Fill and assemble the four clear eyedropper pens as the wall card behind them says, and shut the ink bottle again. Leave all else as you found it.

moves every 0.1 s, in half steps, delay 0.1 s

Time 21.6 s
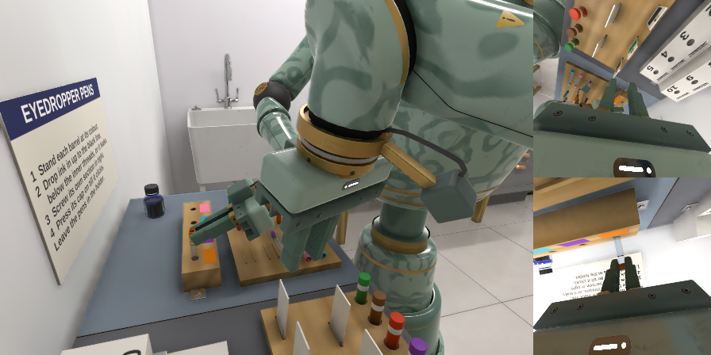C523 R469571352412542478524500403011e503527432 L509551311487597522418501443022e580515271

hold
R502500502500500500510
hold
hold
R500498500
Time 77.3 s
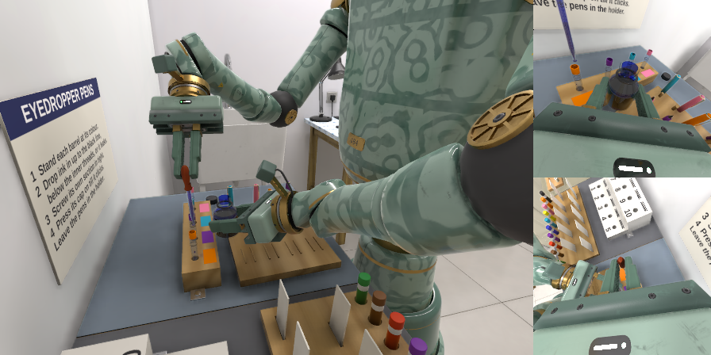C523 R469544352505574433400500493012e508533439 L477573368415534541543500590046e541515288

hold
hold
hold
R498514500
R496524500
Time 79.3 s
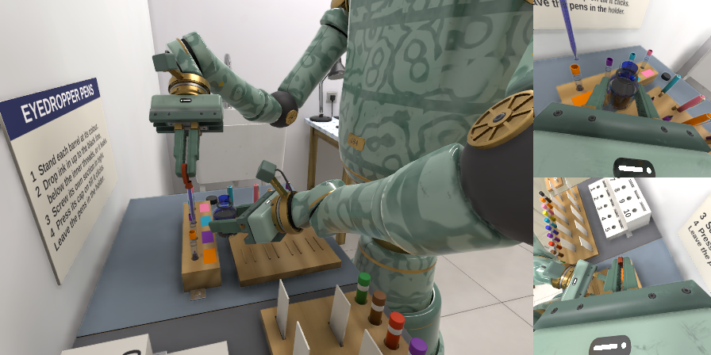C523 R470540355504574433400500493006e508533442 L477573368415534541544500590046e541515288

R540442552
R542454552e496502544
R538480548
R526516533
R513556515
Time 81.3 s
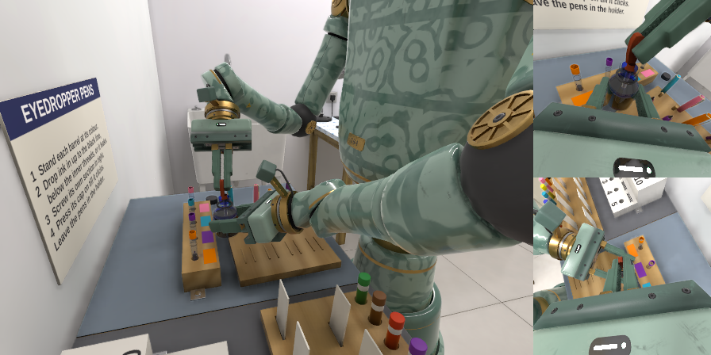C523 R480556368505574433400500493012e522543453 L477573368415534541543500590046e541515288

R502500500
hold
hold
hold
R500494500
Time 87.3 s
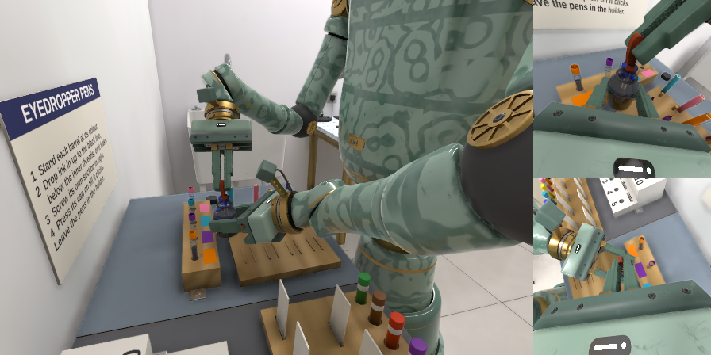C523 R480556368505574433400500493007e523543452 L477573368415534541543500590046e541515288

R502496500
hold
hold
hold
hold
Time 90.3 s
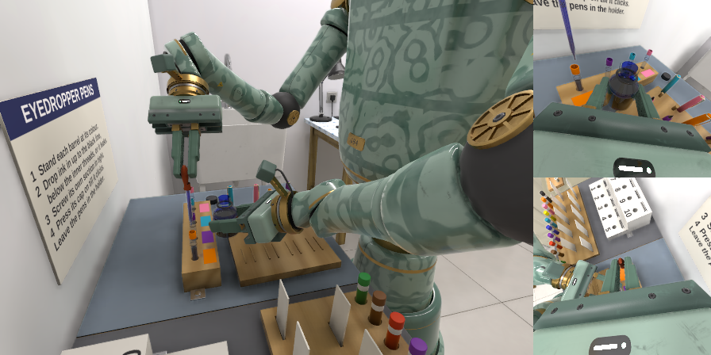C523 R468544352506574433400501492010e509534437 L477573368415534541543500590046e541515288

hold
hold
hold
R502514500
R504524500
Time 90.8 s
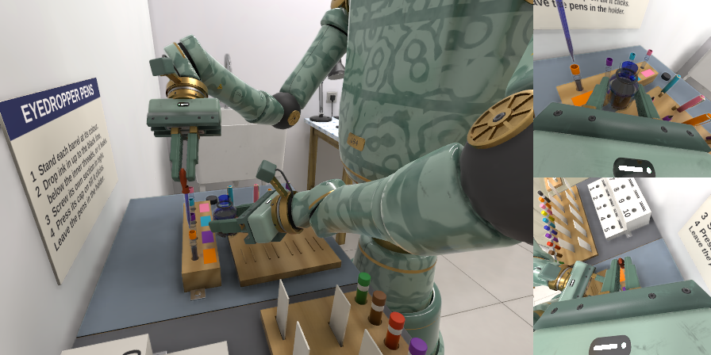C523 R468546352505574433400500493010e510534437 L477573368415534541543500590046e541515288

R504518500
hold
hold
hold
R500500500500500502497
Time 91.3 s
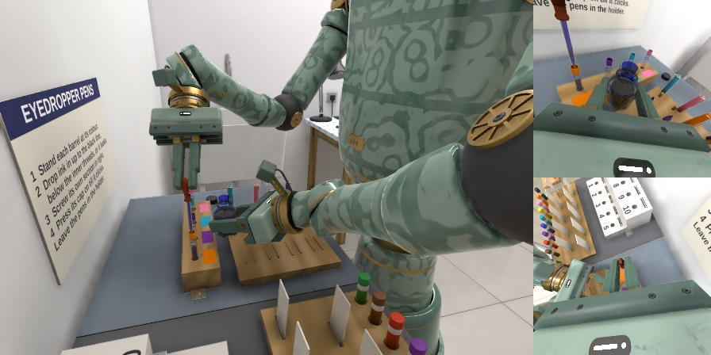C523 R468548352505574433400500493010e511535438 L477573368415534541543500590046e541515288

R500500500500500502506
R502498500500500500506
hold
hold
R500500500500498500506
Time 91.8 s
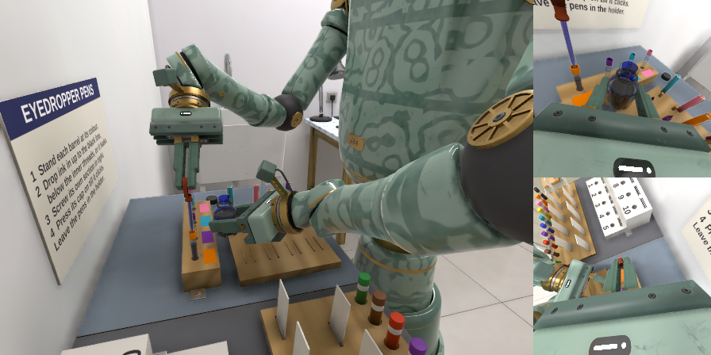C523 R468548352505574433400500493007e511535438 L477573368415534541543500590046e541515288

hold
hold
R502488502
R504472502e496498496
R509458512
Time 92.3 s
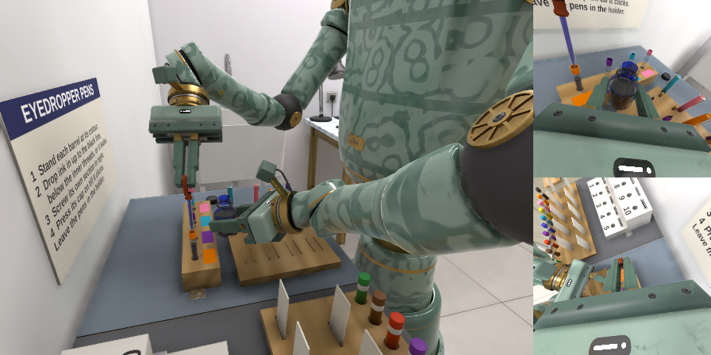C523 R468546352505574433400500492007e510535437 L477573368415534541544500590046e541515288

R521452529
R532448544
R539442554
R539454554
R536482546e506508542
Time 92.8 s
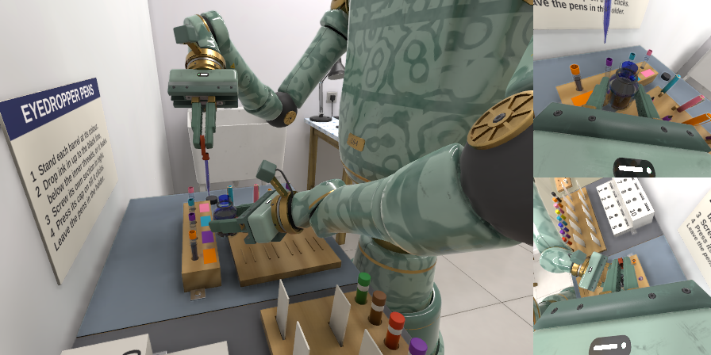C523 R477532364504574433400499492007e507534448 L477573368415534541544500590046e541515288

R525518531500500498500e529520527
R511556515e545530514
R504580504e556534503
R502586500
R500576500
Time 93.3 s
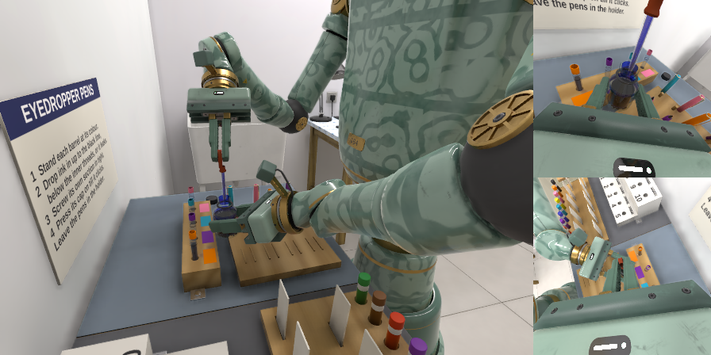C523 R480547368505574433400500492007e519542451 L477573368415534541543500590046e541515288

R502562500
R502540500
hold
R500502500
hold
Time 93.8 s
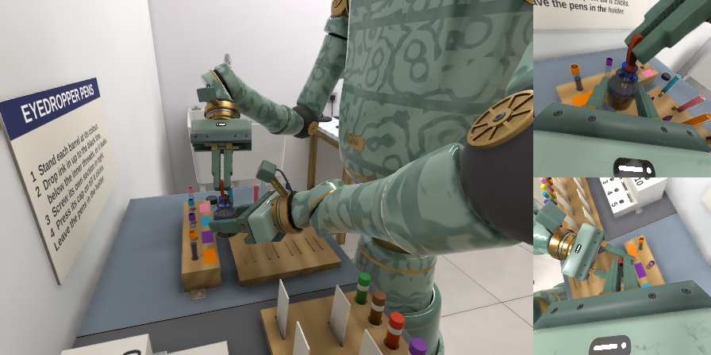C523 R480556368505574433400500493007e524544452 L477573368415534541543500590046e541515288

hold
R502500502500500500510
R502500500500500500504
R500500500
R500498500
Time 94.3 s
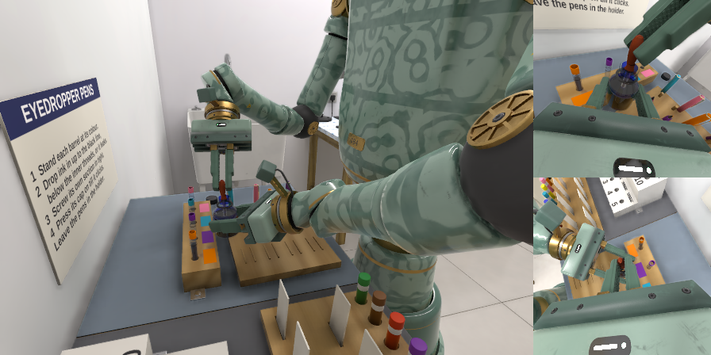C523 R480556368505574433400500493011e524544452 L477573368415534541544500590046e541515288

hold
hold
hold
hold
R500494500e502502494
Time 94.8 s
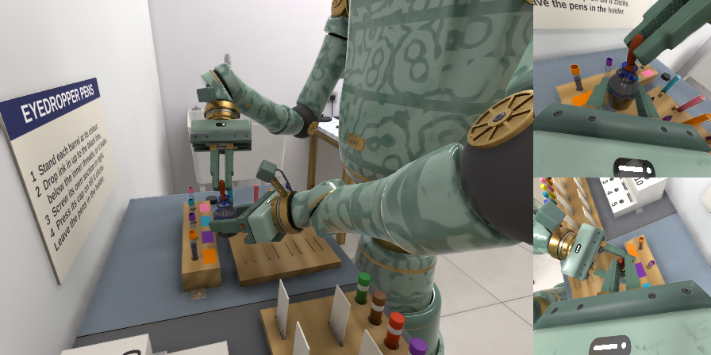C523 R480556368505574433400500493011e524544452 L477573368415534541543500590046e541515288

R500486500
R502472500
R500456500
R500436500
R502422500e456476498
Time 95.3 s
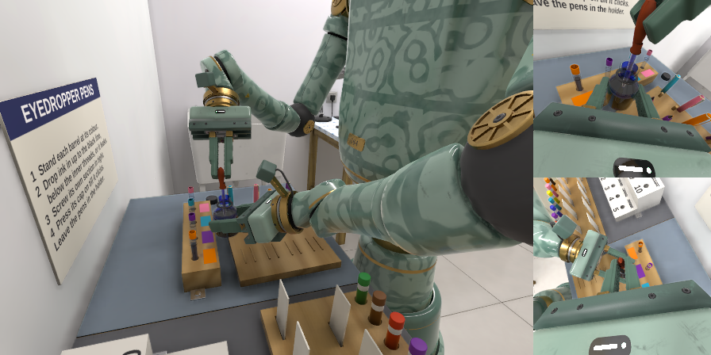C523 R480546368505574433400500493011e519541451 L477573368415534541543500590046e541515288

R502416500e452472496
R498422500e448468497
R478458499
R458498496
R446532493
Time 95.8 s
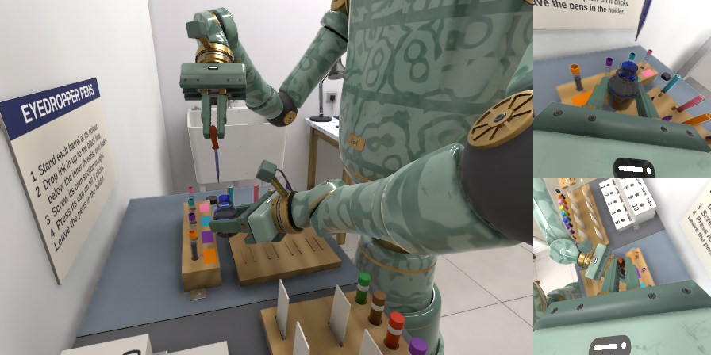C523 R475532367505574433400500492011e508535450 L477573368415534541543500590046e541515288

R442552493
R456556496e515510481
R470544499e515510483
R486524501e510504492
R496508500e504502498
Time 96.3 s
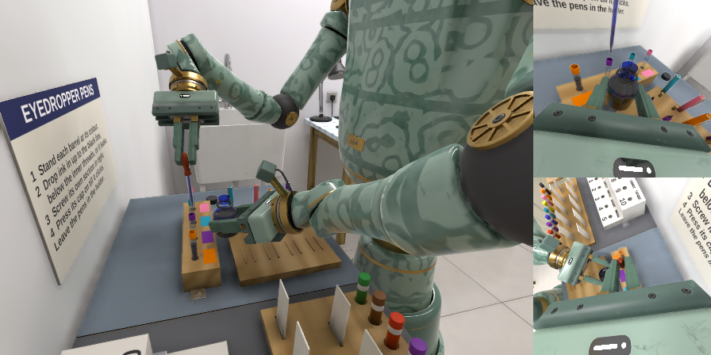C523 R465544366506574433400500492011e510536446 L477573368415534541543500590046e541515288

hold
hold
hold
hold
R500514502
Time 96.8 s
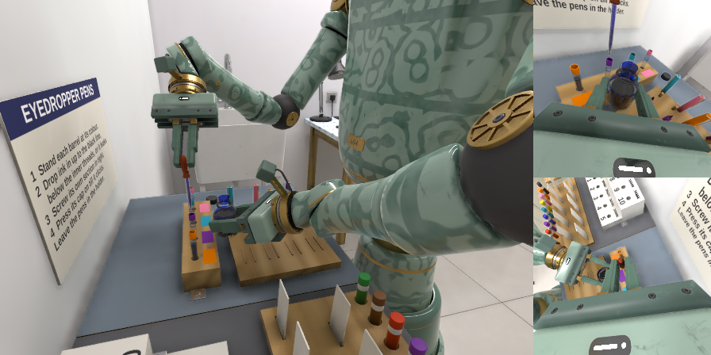C523 R464544366505574433400500492011e510536446 L477573368415534541544500590046e541515288

R500528504
R500520504
R500506502
hold
hold
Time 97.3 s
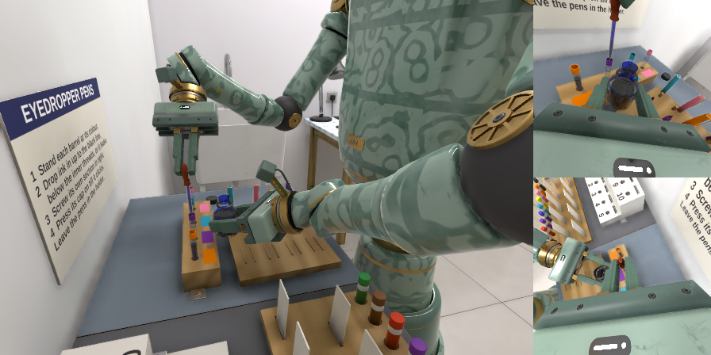C523 R464548367505574433400500492011e512537446 L477573368415534541543500590046e541515288

R500498500500500500497
hold
R502500500500500500497
R502500500
hold
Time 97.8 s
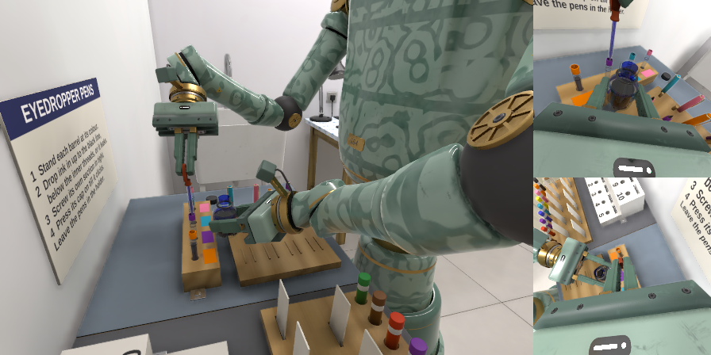C523 R464548367505574433400500492007e512537446 L477573368415534541543500590046e541515288

hold
R502488500
R504468500
R516452503
R540444504
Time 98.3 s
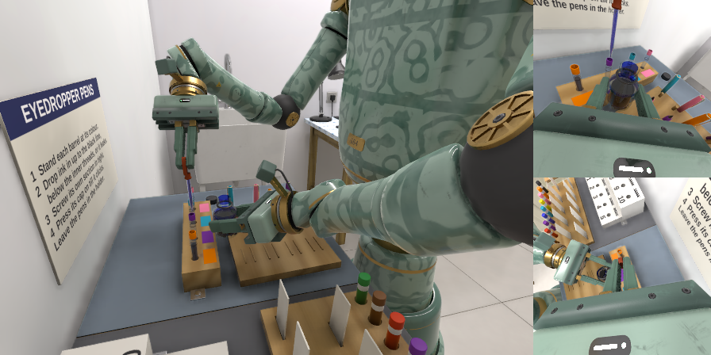C523 R466542367505574433400500493006e509536447 L477573368415534541544500590046e541515288

R560440505e497498514
R570436503e495496514
R558472503e507504512
R530536501e536526506
R510580500e558538499
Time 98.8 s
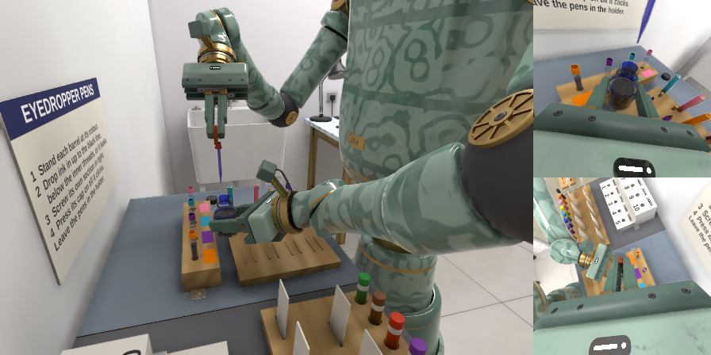C523 R479533368504574433400499493006e509536450 L477573368415534541543500590046e541515288

R502594500e562534499
R502586500e554526501
R502570500e542518500
R502544502e526512499
R500518502
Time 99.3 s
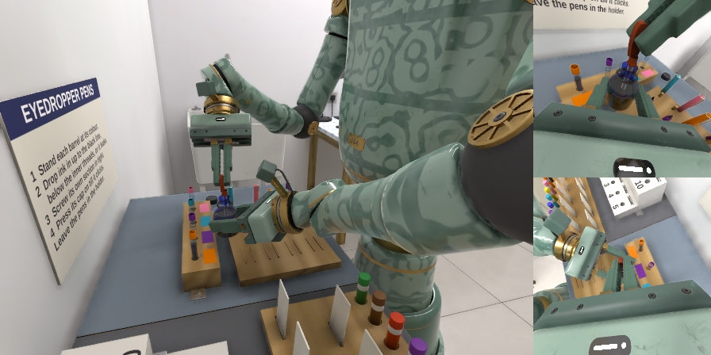C523 R480555368505574433400500492006e525544450 L477573368415534541543500590046e541515288

hold
hold
hold
R502500500500500502505
hold
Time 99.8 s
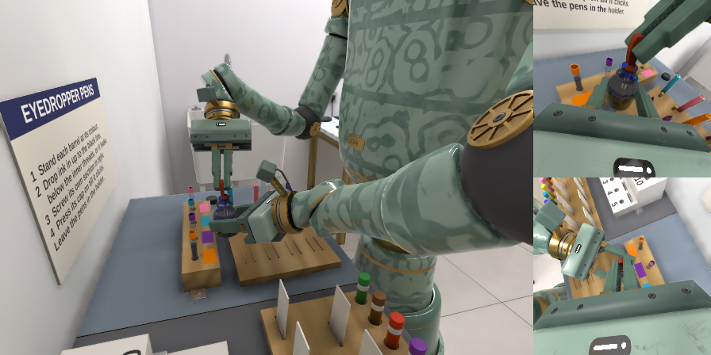C523 R480556368505574433400500493012e525544450 L477573368415534541543500590046e541515288

R502500500500500500500
R500498500
hold
hold
hold
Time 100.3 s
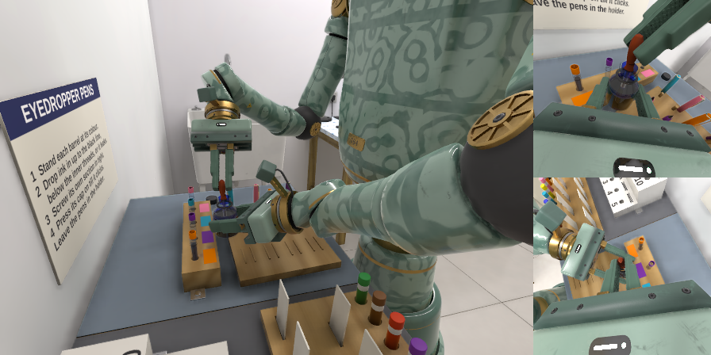C523 R480556368505574433400500493012e525544450 L477573368415534541543500590046e541515288

R500494500
R500486500
R502472500
R502456500
R500436500
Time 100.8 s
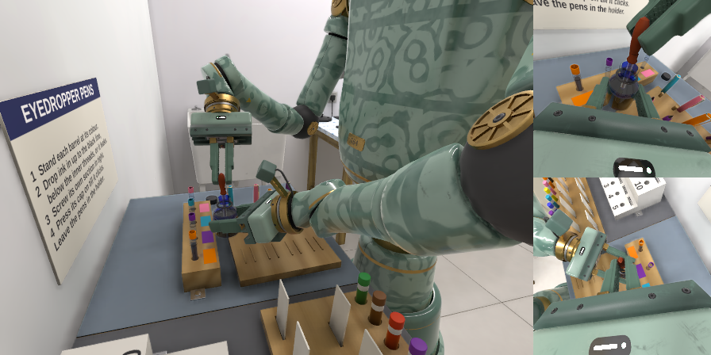C523 R480550368504574433400499493012e522543450 L477573368415534541543500590046e541515288

R500422500e454476498
R500414500e446470495
R498420500e446466497
R478458499e462476494
R458502498e483488489
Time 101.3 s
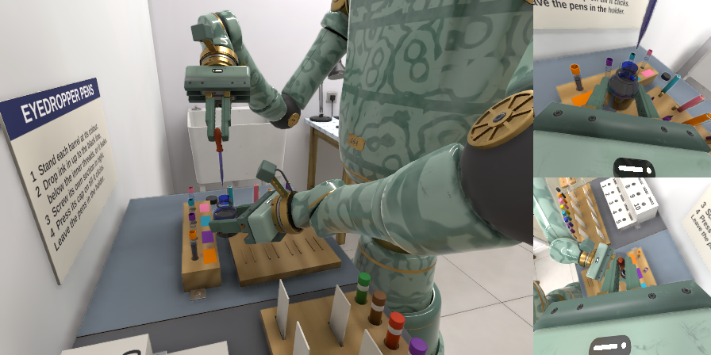C523 R478531367504574433400499493012e509536449 L477573368415534541543500590046e541515288

R446536497e501500484
R442554497e509504480
R454554498e511506485
R468546498e511506488
R486526499
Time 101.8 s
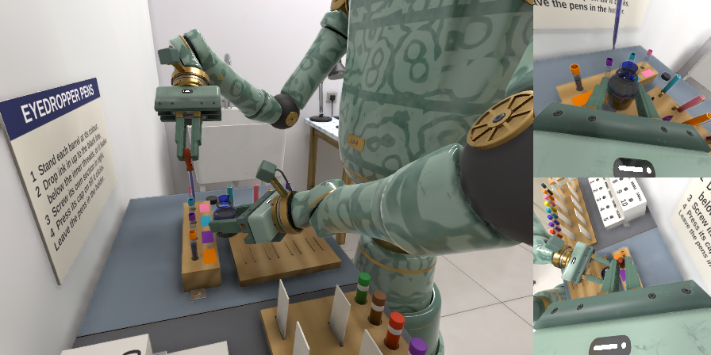C523 R465543367505574433400500492012e510536445 L477573368415534541543500590046e541515288

hold
R500500502
hold
hold
hold
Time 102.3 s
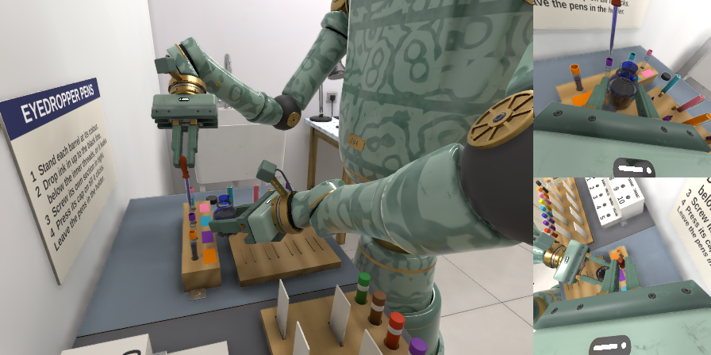C523 R464545367505574433400500492012e511536445 L477573368415534541543500590046e541515288

R502512500
R500522500
R500516500
hold
hold
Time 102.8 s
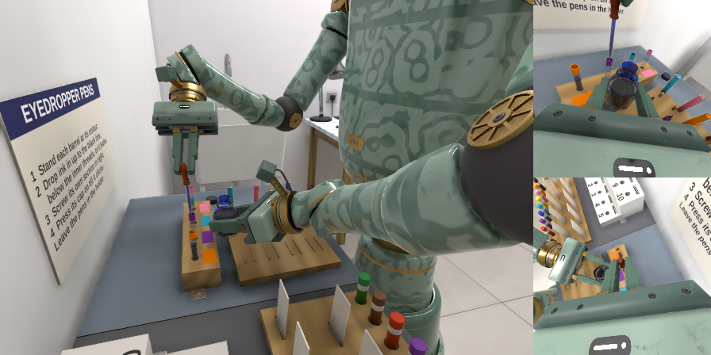C523 R464548367505574433400500492012e512537445 L477573368415534541543500590046e541515288

hold
R502500500500500500497
hold
R500500500500500500497
hold
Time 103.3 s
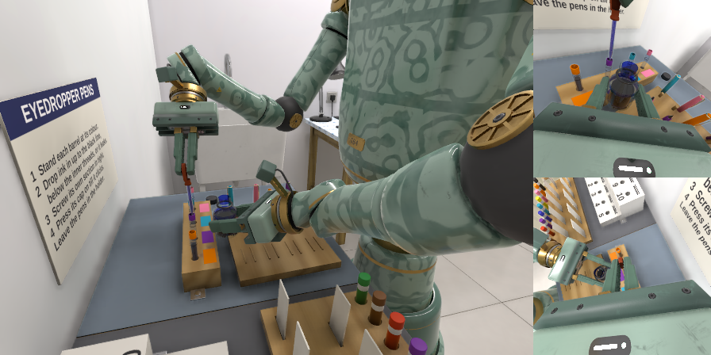C523 R464548367505574433400500492007e512537445 L477573368415534541543500590046e541515288

hold
hold
R502488502
R504468500
R518452501
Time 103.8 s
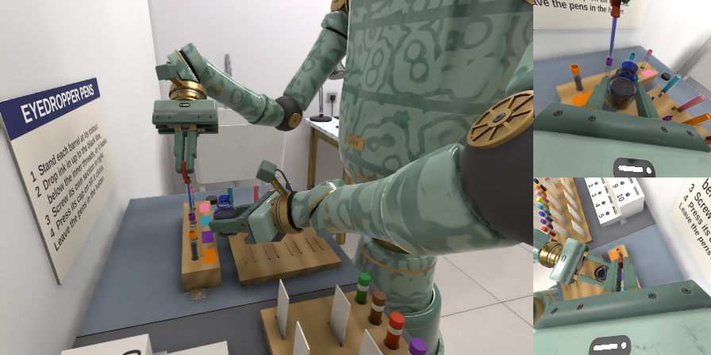C523 R464545367505574433400500493006e511536446 L477573368415534541544500590046e541515288

R540444502
R560438503500500498500e495498512
R572436505
R560472505
R530538501
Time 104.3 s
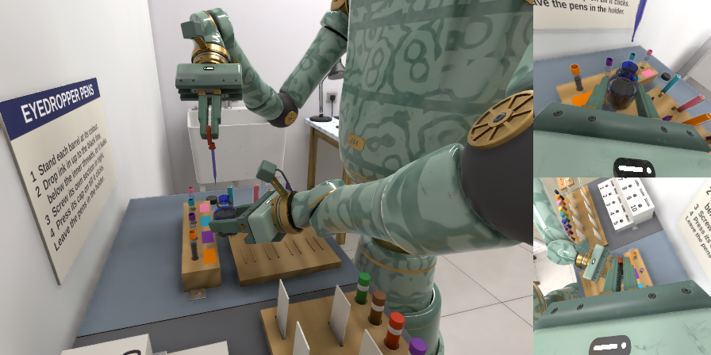C523 R479531368504574433400500493006e510536450 L477573368415534541544500590046e541515288

R510582500e562538497
R504592500e566536493
R504584500e554526497
R502570500e540518500
R502546500e526510499
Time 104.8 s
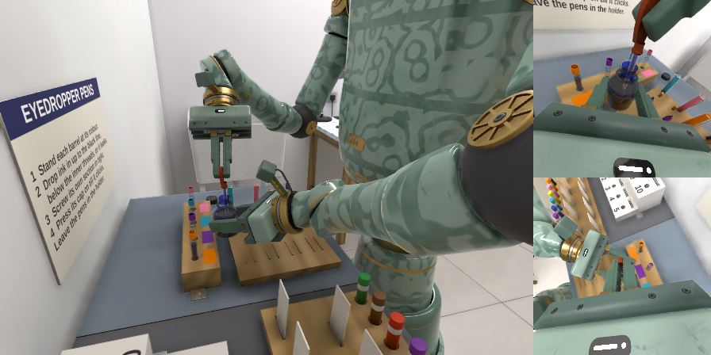C523 R480553368506574433400501492006e524544449 L477573368415534541543500590046e541515288

R500520502
hold
hold
hold
R500498500500500500505
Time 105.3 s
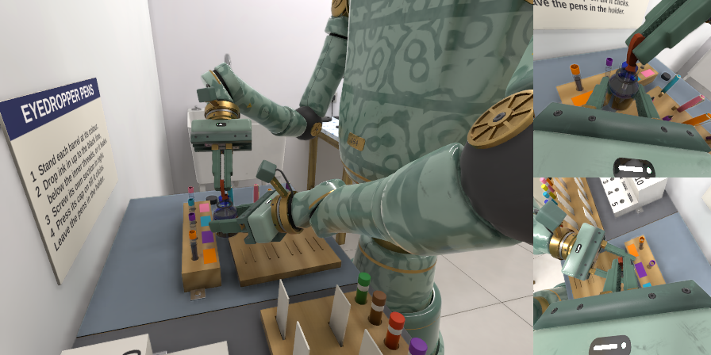C523 R480556368505574433400500493006e526544449 L477573368415534541543500590046e541515288

hold
hold
hold
hold
hold
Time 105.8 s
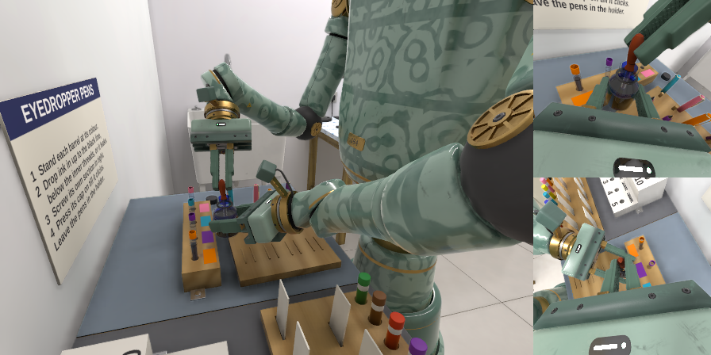C523 R480556368505574433400501493012e526544449 L477573368415534541543500590046e541515288

R502494500
R502486500
R500472500
R500456500
R502436498
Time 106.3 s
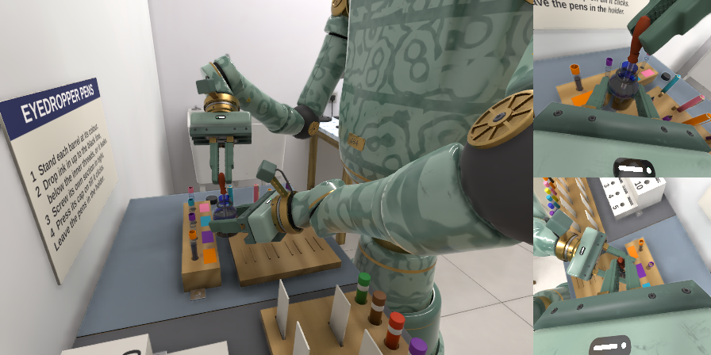C523 R480550368505574433400500493012e522543450 L477573368415534541543500590046e541515288

R502420498e454478496
R500414500e448472493
R496422500e446468497
R478460499500500500500e462474494
R458502498e485488487
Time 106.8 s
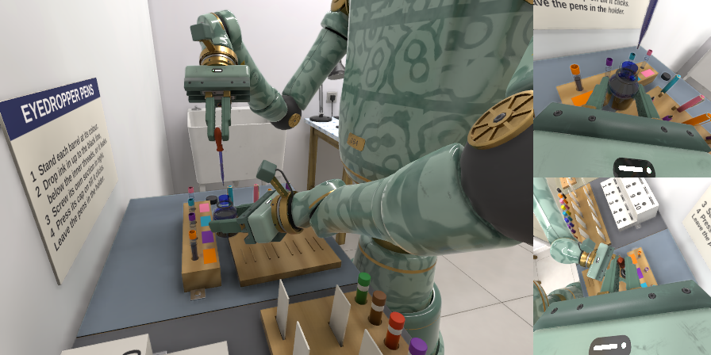C523 R478532368505574433400500493012e510536449 L477573368415534541543500590046e541515288

R444536495
R442554495
R454556500500500502500
R468544500
R484526501
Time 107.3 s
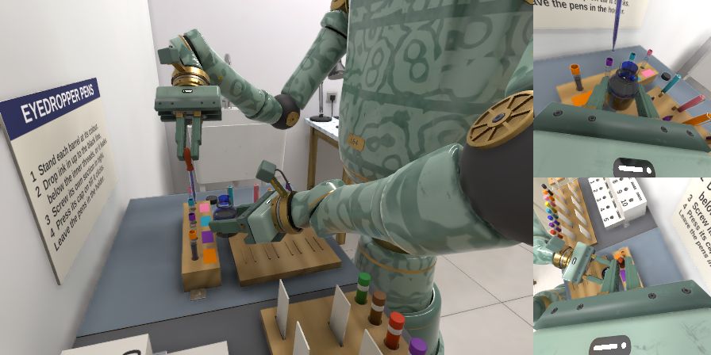C523 R465543367505574433400500492012e510536445 L477573368415534541543500590046e541515288

hold
hold
hold
hold
R500512500
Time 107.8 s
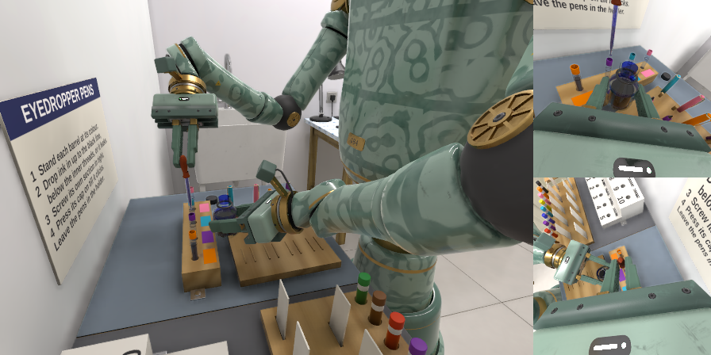C523 R464544367505574433400500493012e511536445 L477573368415534541543500590046e541515288

R500524498e514508493
R500518500
R502506500
hold
hold
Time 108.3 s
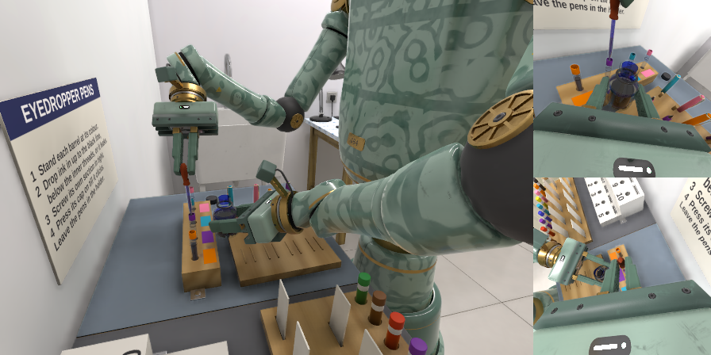C523 R464548367505574433400500493012e513537444 L477573368415534541543500590046e541515288

R500500500502500500497
hold
R500498500500500500497
R502498500
hold
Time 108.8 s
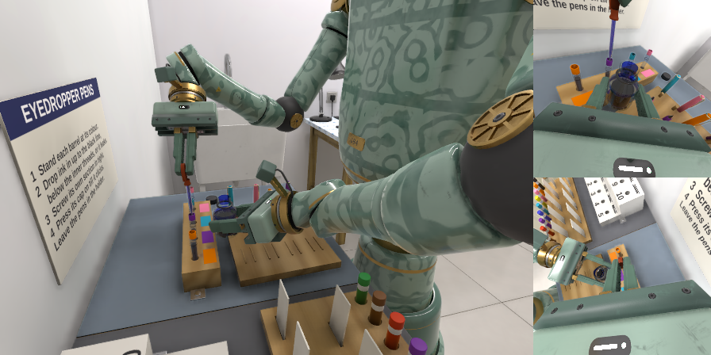C523 R464548366505574433400500493007e513537444 L477573368415534541543500590046e541515288

hold
R500496500
R502480500
R508460500
R530446503
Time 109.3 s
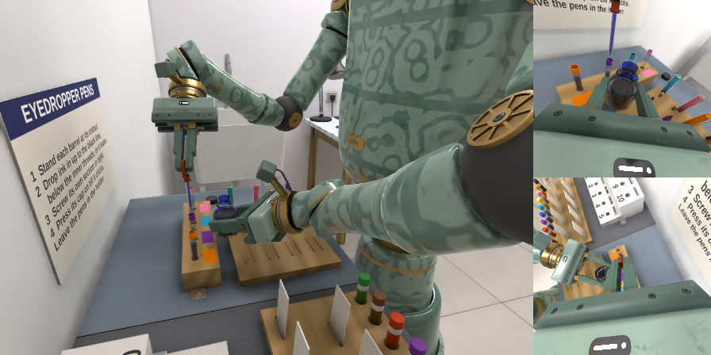C523 R465544366505574433400500493006e511536445 L477573368415534541544500590046e541515288

R550440504
R566438503e495500514
R570446503e499500512
R548502502e524516509
R518564501e552532503
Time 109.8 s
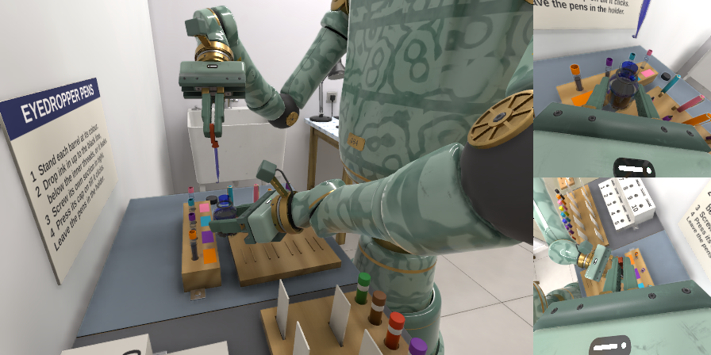C523 R479533368504575433400499493006e512537448 L477573368415534541543500590046e541515288

R504592500e564538499
R502592502e562532499
R502578502
R502560502
R502532502
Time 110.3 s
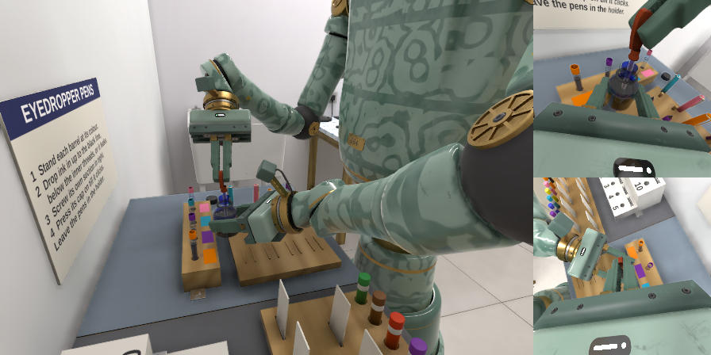C523 R480555368505574433400500492006e525544448 L477573368415534541544500590046e541515288

R502510500 L500500500
hold
R500498500
R500498500500500500504
hold
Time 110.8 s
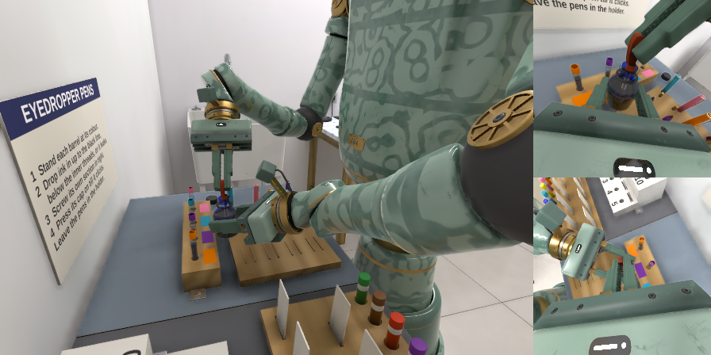C523 R480556368505574433400500493010e526545448 L477573368415534541543500590046e541515288

hold
hold
hold
hold
R500494500
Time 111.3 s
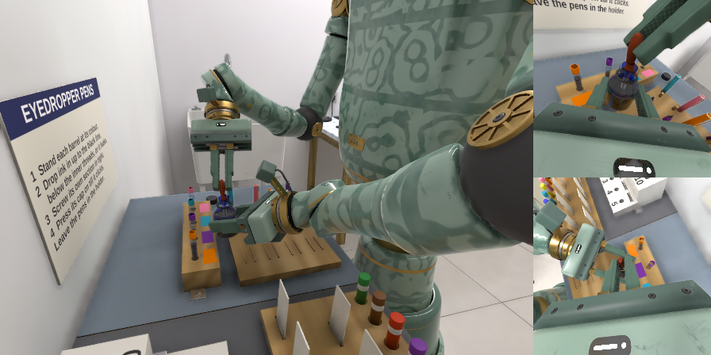C523 R480556368505574433400500493011e526544448 L477573368415534541543500590046e541515288

R500486500
R500470502
R502456502e480492497
R502438500e468486494
R500420498e454478498
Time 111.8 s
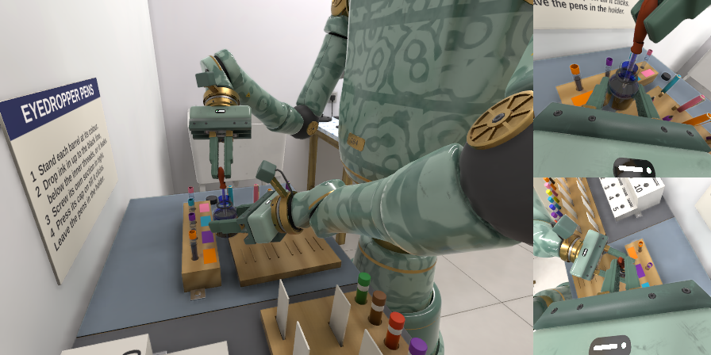C523 R480548368505574433400500493011e523543448 L477573368415534541544500590046e541515288

R500414500e444470501
R498422500e444468501
R478460499e462476494
R456502498
R444536495
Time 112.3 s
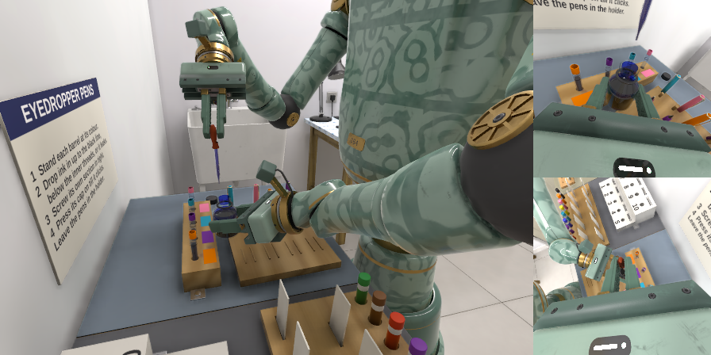C523 R475533367505575434400500492011e510536447 L477573368415534541543500590046e541515288

R442554497
R454554498
R468546500e515508485
R484526501e513506489
Re506504498
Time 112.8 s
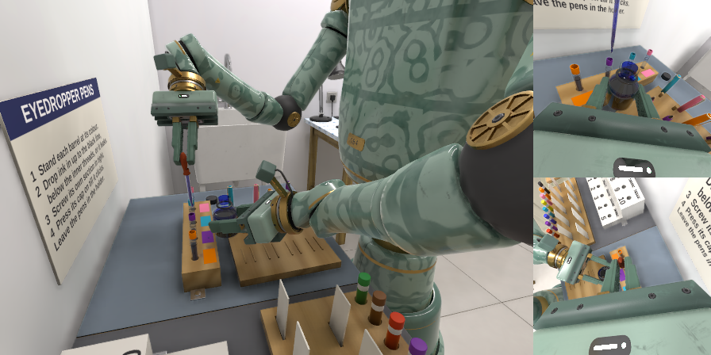C523 R464544367505574433400500492011e512536443 L477573368415534541543500590046e541515288

hold
R502500500500502500500
hold
hold
hold
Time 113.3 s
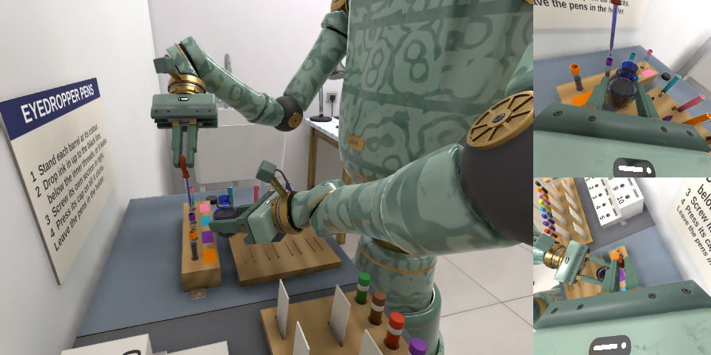C523 R464545367505574433400500493011e512537443 L477573368415534541543500590046e541515288

R500514500
R500526500
R500518500
hold
hold
